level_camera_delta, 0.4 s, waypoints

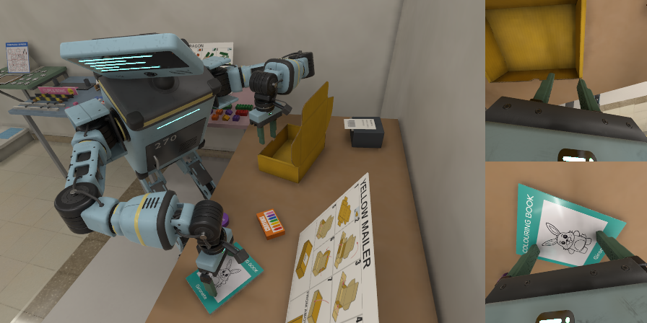R -137 699 423, 0 100 0, -36 0 -93, 110. L 22 583 870, 0 100 0, -77 0 -64, 45. Base. Camera 720, -7 62 78, 99 12 0

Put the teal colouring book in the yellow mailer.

R498506510500466500500 L500500499 B500500500
